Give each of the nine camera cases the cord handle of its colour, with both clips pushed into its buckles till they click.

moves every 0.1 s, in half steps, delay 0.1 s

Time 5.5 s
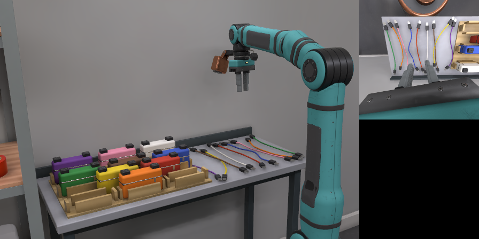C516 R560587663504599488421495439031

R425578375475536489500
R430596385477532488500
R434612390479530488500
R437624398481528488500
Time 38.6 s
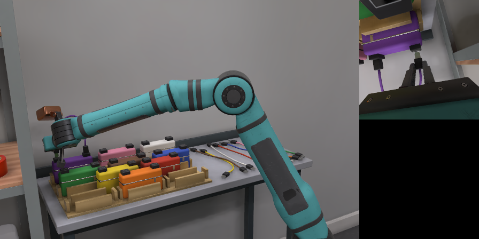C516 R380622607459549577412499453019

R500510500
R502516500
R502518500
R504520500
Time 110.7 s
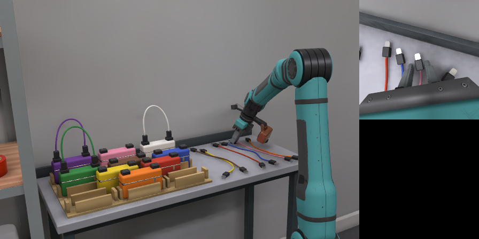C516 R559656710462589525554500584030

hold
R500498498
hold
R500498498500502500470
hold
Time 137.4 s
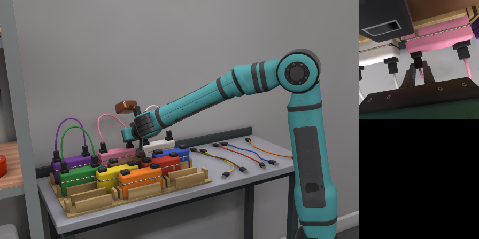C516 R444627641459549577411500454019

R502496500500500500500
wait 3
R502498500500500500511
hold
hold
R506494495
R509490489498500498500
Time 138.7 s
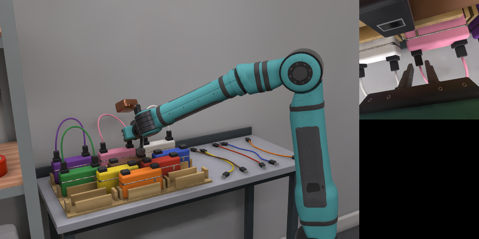C516 R446624638460551576411500454030

R591448469466500483500
R614454474456500478500
R637468482445500473500
R654484488438500468500
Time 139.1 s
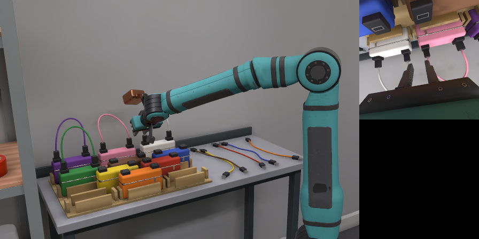C516 R460616633466567566411500454030

R664498491434500467500
R668506493432500467500
R668514495432500467500
R668520495432500467500
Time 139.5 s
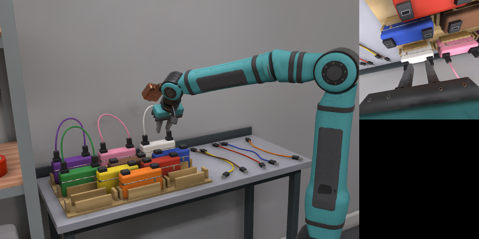C516 R485616633480590539411500454030

R669530497434500467500
R669536497438500468500
R667542497440502468500
R665546497442502468500
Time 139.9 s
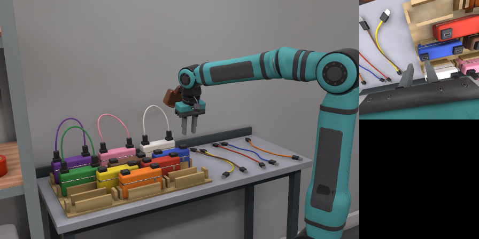C516 R511621632496600507411499454030

R657552498445502469500
R647556499451500473500
R633564499457500476500
R620570498464500478500
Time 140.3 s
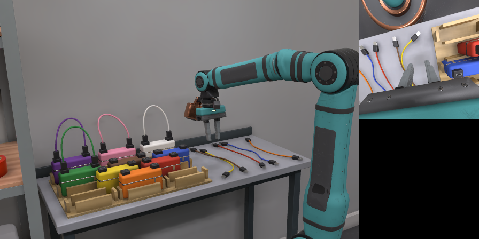C516 R534629632510597478411499454030

R602572500470502481500
R584568499476502484500
R564556499483500488500
R546544499489500491500
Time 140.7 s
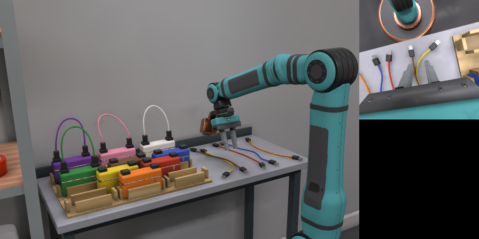C516 R550640632518591462411499455030

R530528499
hold
hold
hold
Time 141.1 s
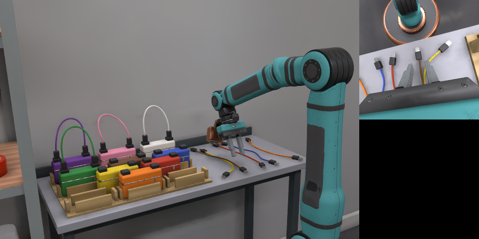C516 R554644632521589459411500455030

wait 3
R500500498
R498500496
hold
hold
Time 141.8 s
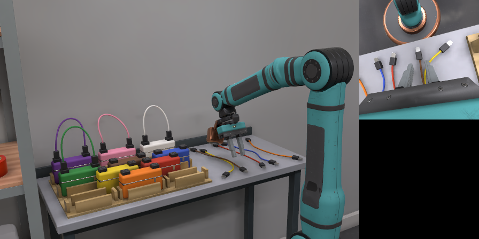C516 R554645632521589459411501455030

hold
hold
R507512487
R513528474500502500500
R520546462500504500500
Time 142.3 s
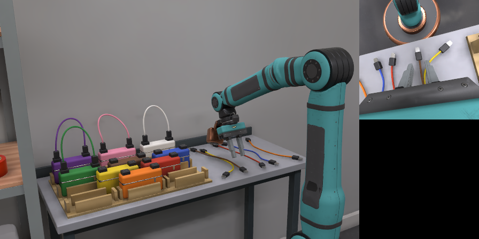C516 R555646631521589459411501455030

R522558460500506502500
R517554468
R510544479
hold
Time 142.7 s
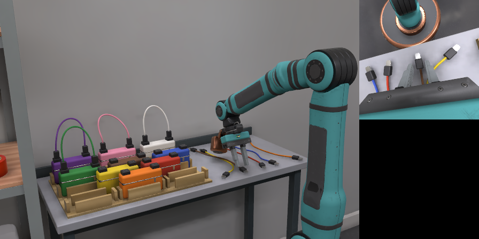C516 R557655626520589459409500457030

hold
R502502498
hold
hold
R500498498500500500470
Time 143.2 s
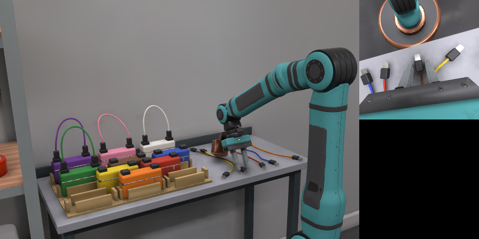C516 R558657625519589459409500458030

hold
hold
hold
hold
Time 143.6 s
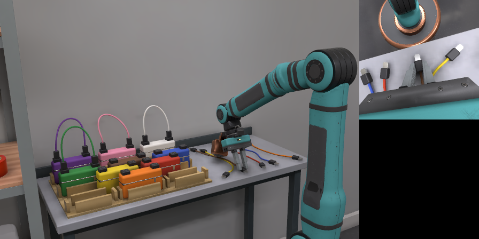C516 R558657625519589458409500458019

hold
R502494500
R502486500
R498470502502498502500
R495448509505494506500
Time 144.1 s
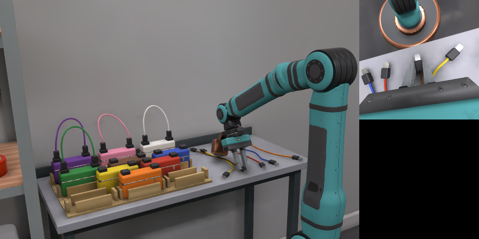C516 R558655625519589459410500457019

R488422517509488511500
R481396528516482518500
R472372541521476524500
R462358556525470528500
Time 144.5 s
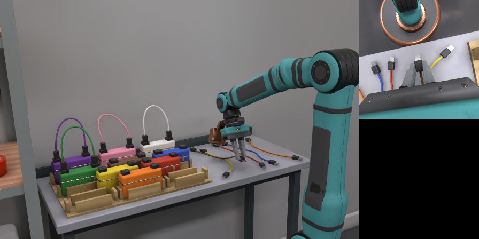C516 R555641629515593466413496450019

R453350571527466529500
R446350582529464529500
R439356593529466527500
R434364601529468523500
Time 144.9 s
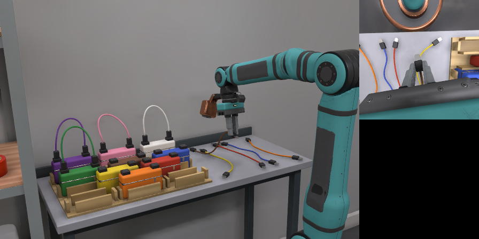C516 R547618641505598482425492434019

R427374610526468521500
R422384619526468517500
R422390621522468516500
R424392618520470514500
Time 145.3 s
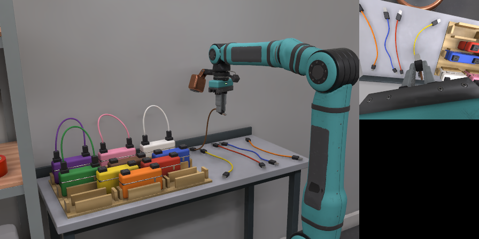C516 R535600659496600496438495421019

R431388608517472510500
R439382591515474509500
R453368569511478505500
R467352548506482503500
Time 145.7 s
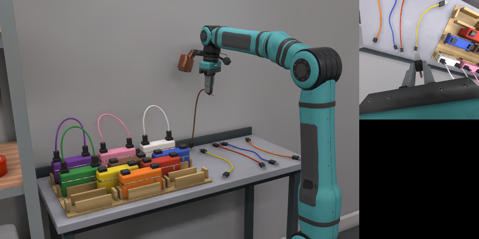C516 R525582674491600503451498413019

R479346528504486502500
R489352513502488502500
R496374504502492500500
R500400500500494500500
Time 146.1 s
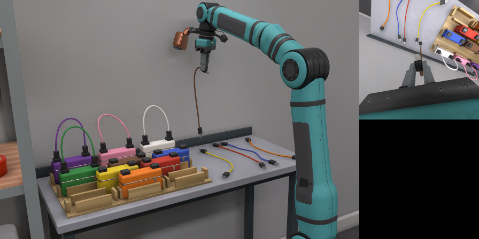C516 R523559678490599504457500410019

R500430498
hold
R500480498
hold
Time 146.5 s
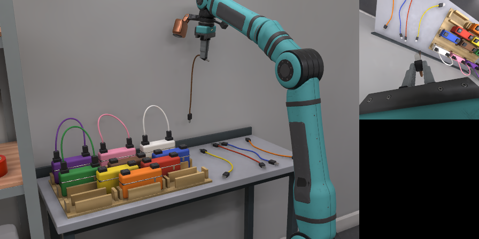C516 R523550678490599504458500409019

R500496498
hold
hold
hold
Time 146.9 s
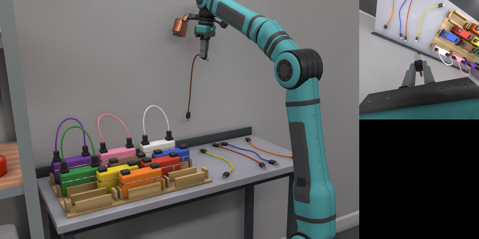C516 R523550678490599504458499409019

hold
R500498496
hold
hold
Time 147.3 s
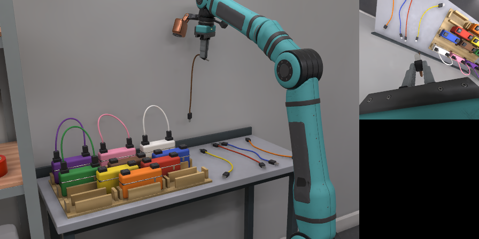C516 R523550678490599504458499409019

hold
hold
hold
hold
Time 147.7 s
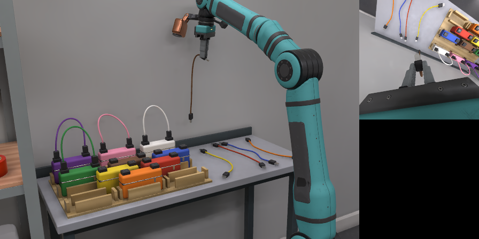C516 R523550678490599504458499409019

hold
hold
hold
hold
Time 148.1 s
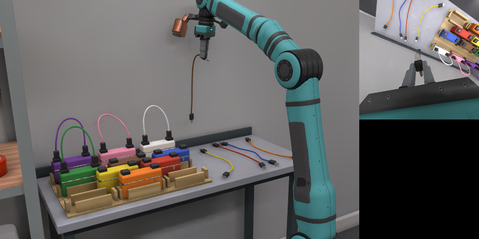C516 R523550678490599504458499409019

hold
hold
R502496496
hold
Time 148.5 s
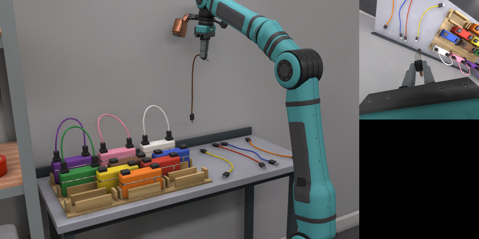C516 R523550678490599504458499409019

hold
hold
hold
hold
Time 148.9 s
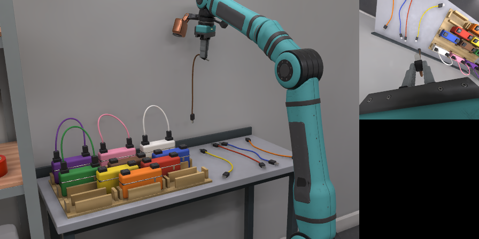C516 R523550678490599504458499409019

R497494494502494500500
R493490491502488500500
R486486483502478498500
R482482478500468498500
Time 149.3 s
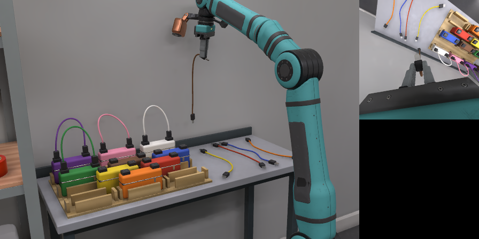C516 R522549677490599504463500407019

R473482469500458498500
R464484459500450498500
R450488447500444500500
R439492436500442500500
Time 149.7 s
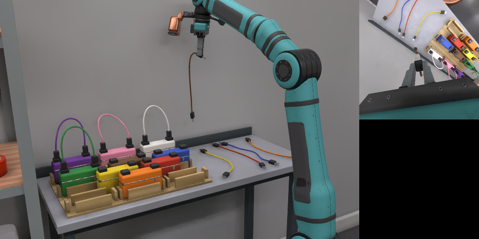C516 R517547672491600502487501401019

R428496423500442500500
R416498410500442500500
R407498397498442500500
R398500388498444500500
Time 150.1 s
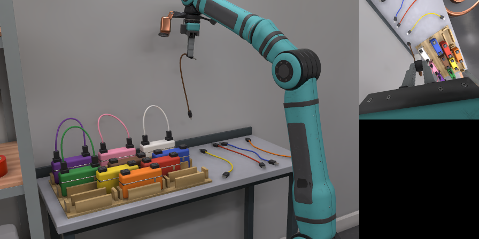C516 R504547659491600499519501402019

R395500378498452500500
R395500374498462502500
R398498370498476502500
R405498373500486502500
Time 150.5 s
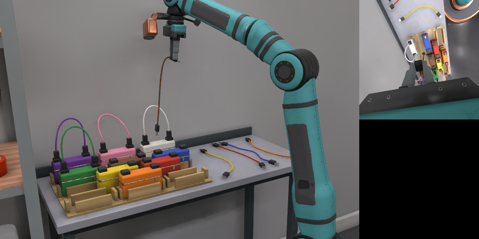C516 R488547641492600497541500409019

R413498380
R424498389
R434504404
R443512417498500502500
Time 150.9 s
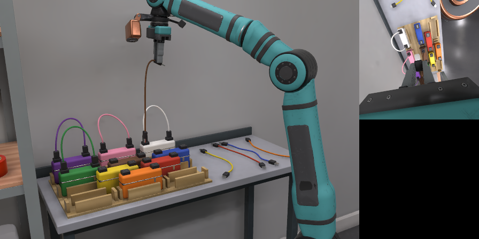C516 R475548623492600497543501410019

R455526432
R464534443
R476534458
R483528470
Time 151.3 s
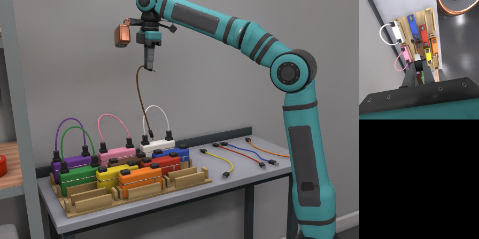C516 R468552613491600496543501410019

R490518483
hold
hold
hold
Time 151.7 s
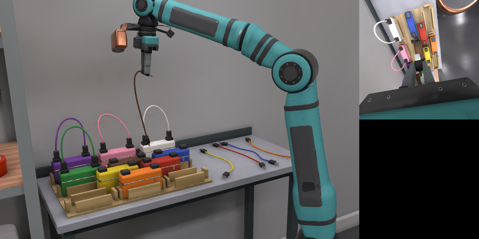C516 R467555611491600496543501410019

hold
hold
hold
R504498502
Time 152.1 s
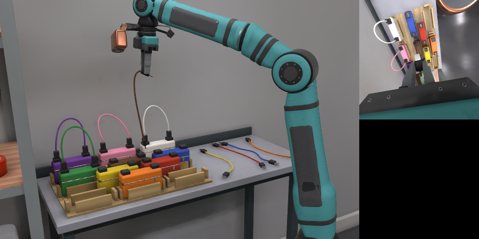C516 R467555611491600496543501410019

hold
hold
hold
hold
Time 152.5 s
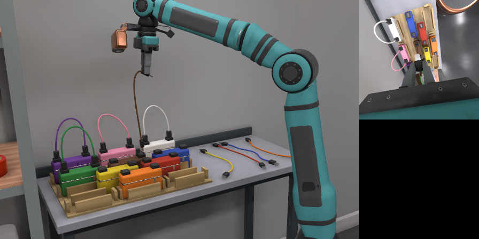C516 R467555611491600496543501410019

hold
hold
hold
hold
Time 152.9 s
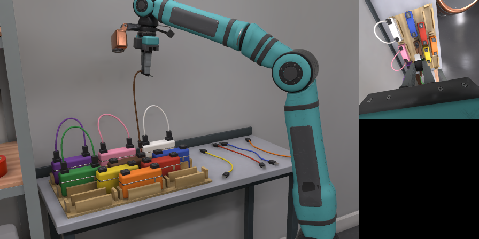C516 R467555612491600496543501410019

hold
hold
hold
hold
